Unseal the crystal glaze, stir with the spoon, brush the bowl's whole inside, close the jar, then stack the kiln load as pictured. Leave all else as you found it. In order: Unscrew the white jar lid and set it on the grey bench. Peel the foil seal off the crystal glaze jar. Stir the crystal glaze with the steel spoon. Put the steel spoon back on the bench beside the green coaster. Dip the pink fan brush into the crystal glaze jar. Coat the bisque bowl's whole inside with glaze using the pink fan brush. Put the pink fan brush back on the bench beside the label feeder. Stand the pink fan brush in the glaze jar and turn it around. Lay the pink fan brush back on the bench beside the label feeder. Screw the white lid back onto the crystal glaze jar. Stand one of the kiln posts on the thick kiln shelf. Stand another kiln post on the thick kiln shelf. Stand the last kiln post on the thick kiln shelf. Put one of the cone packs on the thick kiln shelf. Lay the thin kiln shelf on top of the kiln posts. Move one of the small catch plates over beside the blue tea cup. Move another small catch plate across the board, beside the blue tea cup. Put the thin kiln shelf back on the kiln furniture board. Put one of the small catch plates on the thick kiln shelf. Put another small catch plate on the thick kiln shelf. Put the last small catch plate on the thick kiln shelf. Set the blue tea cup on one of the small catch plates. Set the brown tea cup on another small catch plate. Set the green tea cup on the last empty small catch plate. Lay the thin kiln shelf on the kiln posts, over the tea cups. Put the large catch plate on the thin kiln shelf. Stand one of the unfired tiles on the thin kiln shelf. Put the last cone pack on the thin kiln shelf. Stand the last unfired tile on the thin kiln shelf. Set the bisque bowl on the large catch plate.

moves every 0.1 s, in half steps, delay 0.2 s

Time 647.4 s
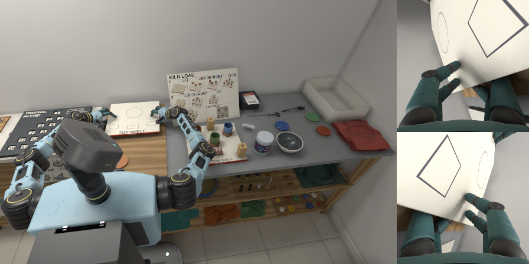C546 R439720496428550549459413528019t518477631i519512631m481511632r481482632e506691397 L375720491557550566467587462011t518517631i519490631m481490630r481516631e336682379

Rt500522491i500469481m500471481r500532482 Li500531479
Rt500521491i500467478m500468478r500535479 Li500530480m500531480
Rt500518492
R498490496t500517493m500470480 L498488496
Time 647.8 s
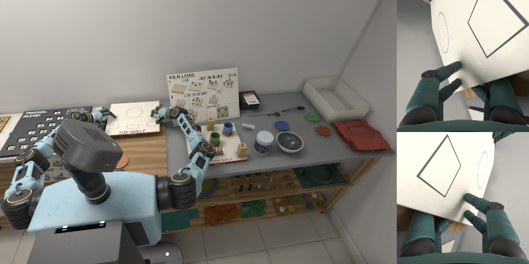C546 R439720496428549549459413528009t518483629i519508630m481508630r481484631e506691397 L376720491557549566468587463008t518516630i519491630m481492630r481515631e336683379

R498480496 L498480496
R500468497i500469479 L498466496
R500456497 L500456494
R501444496m500474482r500534480 L501444493
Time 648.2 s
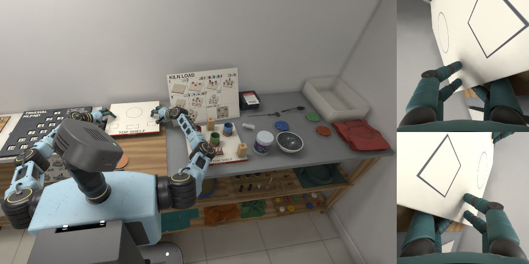C546 R438719496428549549459413528008t518483629i519508630m481507629r481484631e507691397 L375719492557549566468587463008t518516630i519492630m481493630r481515631e335682378

R504434493m500476483r500535479 L500434492t500479491i500529482m500528482r500465479
R502450491 L501448490
hold
R501488496m500477484
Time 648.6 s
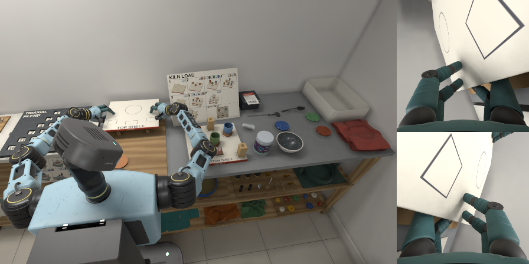C546 R438710496428550549459413529008t518483629i519507630m481504628r481482631e509687398 L375710492557550566468587462007t518515630i519492630m481494629r481516632e333677378

hold
L500492494
hold
R504494493501502496500
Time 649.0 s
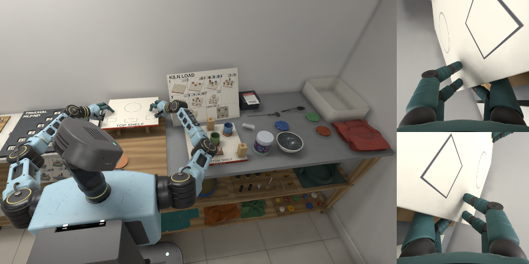C546 R438709496428550549460413529008t518483629i519507630m481504628r481482631e509687398 L375709492557550566468587462007t518515630i519492630m481494629r481516632e333677378

R503494494m500477485r500536478
R503494494
R503494494501500496500
hold
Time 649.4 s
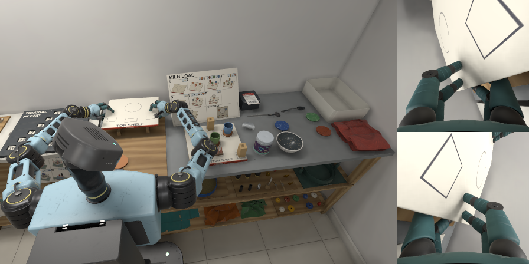C546 R438709496428550549459413529008t518483629i519507630m481504628r481482631e509687398 L375709492557550566468587462007t518515630i519492630m481494630r481516632e333677378

hold
Rt500516494m500478486 Li500528482r500464478
hold
hold
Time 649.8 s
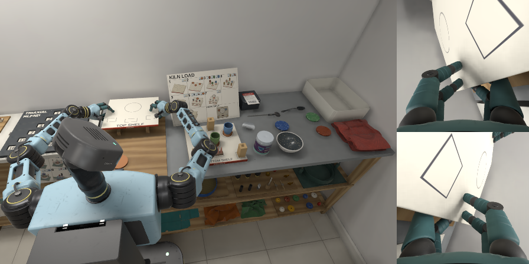C546 R438709496428550549459413528008t518483629i519507630m481504628r481482631e509687398 L375709492557550566468587462007t518515630i519492630m481494630r481516632e333677378

hold
hold
hold
hold
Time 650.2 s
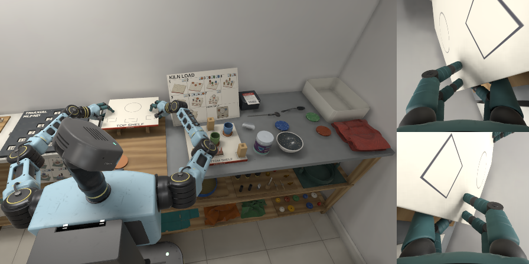C546 R438709496428550549459413529008t519483629i519507630m481504628r481482631e509687398 L375709492557550566468587462007t518515630i519492630m481494630r481516632e333677378

hold
hold
Rm500479487r500537477
hold
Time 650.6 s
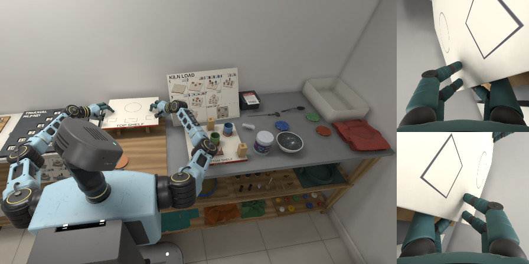C546 R438709496428550549459413529008t519483629i519507630m481504628r481482631e509687398 L375709492557550566468587462007t518515630i519492630m481494630r481516632e333677378

hold
hold
Lt500480491i500528483m500527482r500464477
hold
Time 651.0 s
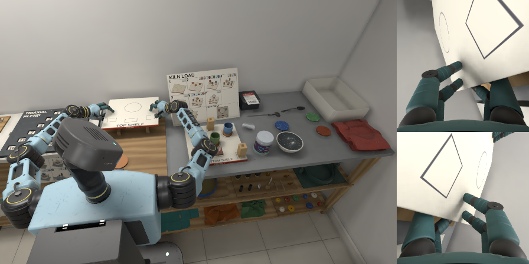C546 R438709496428550549459413529008t519483629i519507630m481504628r481482631e509687398 L375709492557550566468587462007t518515630i519492630m481494630r481516632e333677378

hold
hold
R501466493505500497500 L500464492503500503500
R502440489510500498500e511480502 L499438489507500504500
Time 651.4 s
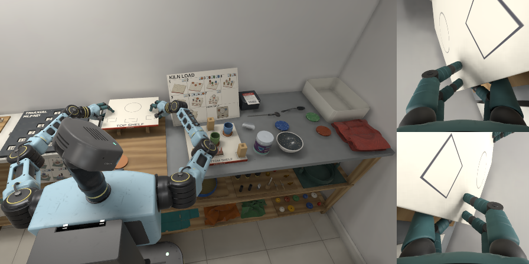C546 R438709496428550549459413529008t519483629i519507630m481504628r481482631e509687398 L375709492557550566468587462007t518515630i519492630m481494630r481516632e333677378

R504424474513500498500i500469478m500480488r500537476e528480496 L503422473512500505500
R509430454511500497500e545482486 L507428453510500504500
R512450430508500497500e558494474 L509446430507500504500
R514468413e567498464 L511466413
